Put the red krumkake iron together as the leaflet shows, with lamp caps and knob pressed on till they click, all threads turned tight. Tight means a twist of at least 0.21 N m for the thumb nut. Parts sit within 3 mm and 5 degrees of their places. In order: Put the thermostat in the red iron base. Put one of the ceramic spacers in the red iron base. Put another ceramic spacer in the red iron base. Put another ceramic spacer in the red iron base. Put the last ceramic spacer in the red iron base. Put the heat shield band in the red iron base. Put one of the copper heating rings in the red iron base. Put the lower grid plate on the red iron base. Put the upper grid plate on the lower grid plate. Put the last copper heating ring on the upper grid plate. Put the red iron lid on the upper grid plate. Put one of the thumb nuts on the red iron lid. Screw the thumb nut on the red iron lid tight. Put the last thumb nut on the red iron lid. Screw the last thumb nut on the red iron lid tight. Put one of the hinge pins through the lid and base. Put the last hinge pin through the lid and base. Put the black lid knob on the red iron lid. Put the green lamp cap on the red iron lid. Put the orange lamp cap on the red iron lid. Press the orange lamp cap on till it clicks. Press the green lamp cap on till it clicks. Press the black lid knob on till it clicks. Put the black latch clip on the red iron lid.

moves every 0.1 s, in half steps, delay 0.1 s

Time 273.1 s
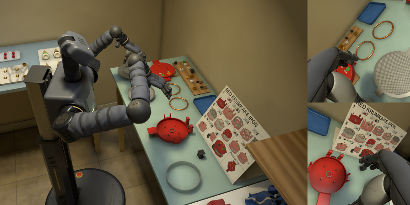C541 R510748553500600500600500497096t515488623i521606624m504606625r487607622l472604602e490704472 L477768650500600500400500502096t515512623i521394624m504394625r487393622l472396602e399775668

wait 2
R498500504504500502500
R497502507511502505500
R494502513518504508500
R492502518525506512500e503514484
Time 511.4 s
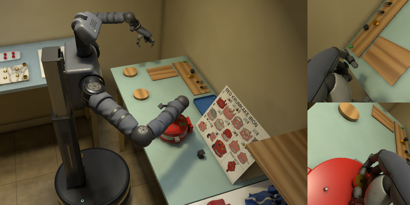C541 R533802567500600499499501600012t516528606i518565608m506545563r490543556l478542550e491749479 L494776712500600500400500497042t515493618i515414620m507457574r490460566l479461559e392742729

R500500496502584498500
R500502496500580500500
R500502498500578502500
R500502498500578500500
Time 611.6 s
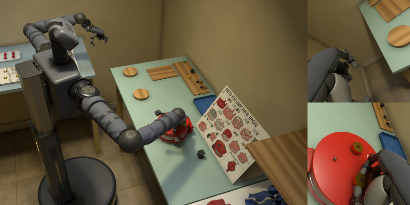C541 R537804548499600499536501593010t517530606i518565607m506545563r490542556l478541551e479741466 L417776714500600500409500458042t515493618i515414620m507457574r490460566l479461559e317743691

R498500499501574498500
R498500499500574500500
R500500500500578500500
R500500500500582500500
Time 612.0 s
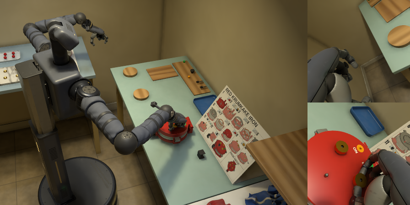C541 R537804548500600500580501561010t517530606i518565607m506545563r490543556l478541551e478741465 L417776714500600500409500458042t515493618i515414620m507457574r490460566l479461559e317743691

R500498500501578498500
R502498501501568498500
R502500501500560500500
R500500500500558500500e540504535
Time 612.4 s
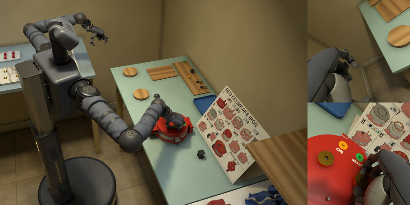C541 R537804548501600500599499511010t517530606i518565607m506545563r490543556l478541551e484743470 L417776714500600500409500458042t515493618i515414620m507457574r490460566l479461559e317743691

R500500500500558500500
R500500500499558502500
R500500500499558502500
R500500500499558502500e540500547
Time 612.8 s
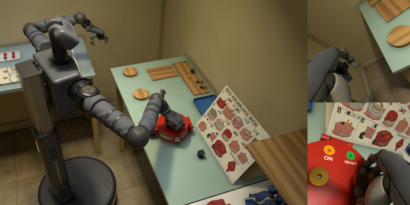C541 R536804548501600500597500475010t515530606i518565607m506545563r490543556l478541551e490744476 L417776714500600500409500458042t515493618i515414620m507457574r490460566l479461559e317743691

R500500500500546500500t508526484
R501498498500526500500
hold
hold
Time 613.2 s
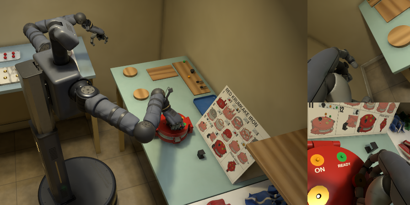C541 R536804547500600500584500446009t514530606i518564607m506545563r490543556l478541551e496744483 L417776714500600500409500458042t515493618i515414620m507457574r490460566l479461559e317743691

hold
Rt505516493i502485493
Rt500501500i500498500
Rt500498500i500501500
Rt500497500i501502499
